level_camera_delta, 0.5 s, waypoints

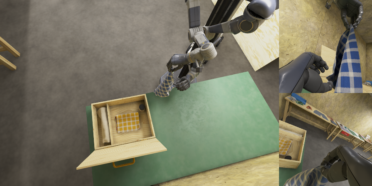R 199 809 493, -19 98 -5, -96 -18 21, 0, tips 15 43 123, 21 57 126, 5 53 125, -12 50 121, -28 52 110. L 274 1020 496, -91 18 -38, -14 72 68, 32, tips 15 -23 124, 21 -70 125, 4 -70 125, -13 -71 122, -28 -73 109. Base. Camera 2060, 0 92 39, 100 0 0

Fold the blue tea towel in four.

R500500500t502516493i499487495m500496498r500501500l500501500 L494501497500500499499t500500500i500499500m500500500r500500500l500499500 B500500500
